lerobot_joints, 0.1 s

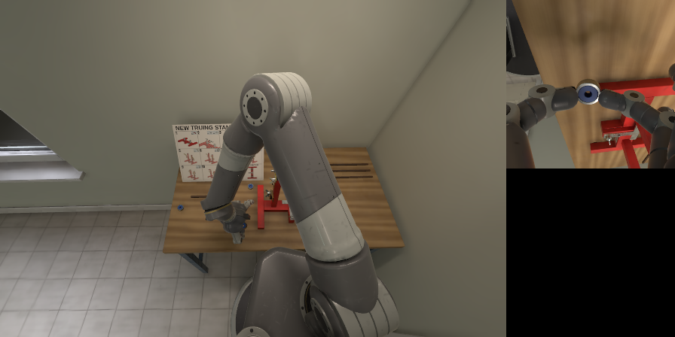R joints -35 52 27 127 -88 43 109, 298 279 92, 16 -22 -96, 98 16 13, 21, tips 0 -26 159, 30 97 175, 0 19 160, -30 100 174. Torso joints 974. Base. Camera 9 172 981, 54 12 -83, 22 -98 0
{"j1.pos": -34.7, "j2.pos": 51.8, "j3.pos": 26.6, "j4.pos": 127.0, "j5.pos": -88.2, "j6.pos": 42.8, "j7.pos": 108.9, "grip.pos": 14, "thumb_x.pos": 0.0, "thumb_y.pos": -25.7, "thumb_z.pos": 158.8, "index_x.pos": 30.3, "index_y.pos": 96.8, "index_z.pos": 175.2, "middle_x.pos": 0.0, "middle_y.pos": 18.8, "middle_z.pos": 160.2, "ring_x.pos": -30.3, "ring_y.pos": 100.0, "ring_z.pos": 174.0, "t1.pos": 974.3, "forward.pos": 0.0, "left.pos": 0.0, "turn_left.pos": 0.0}

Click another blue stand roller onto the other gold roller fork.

{"j1.pos": -40.1, "j2.pos": 49.6, "j3.pos": 25.0, "j4.pos": 120.2, "j5.pos": -78.8, "j6.pos": 62.4, "j7.pos": 93.8, "grip.pos": 4, "thumb_x.pos": 0.0, "thumb_y.pos": -16.7, "thumb_z.pos": 154.5, "index_x.pos": 30.3, "index_y.pos": 94.8, "index_z.pos": 176.1, "middle_x.pos": 0.0, "middle_y.pos": 5.0, "middle_z.pos": 153.2, "ring_x.pos": -30.3, "ring_y.pos": 95.0, "ring_z.pos": 176.0, "t1.pos": 974.9, "forward.pos": 0.0, "left.pos": 0.0, "turn_left.pos": 0.0}
